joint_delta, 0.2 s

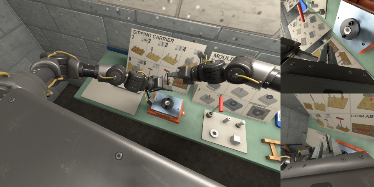R joints 79 18 -101 89 -28 -4 -53, 574 61 200, 20 71 -68, 52 -66 -54, 29. L joints 49 40 -83 111 -13 -28 130, 525 60 151, 51 -67 -54, 2 64 -77, 5. Torso joints 910. Base. Head 25 58. Camera 112 29 731, 48 22 -85, 42 -91 0

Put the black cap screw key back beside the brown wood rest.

R486478498470510502490487 L500500500500500500500495 B500500500 E499500
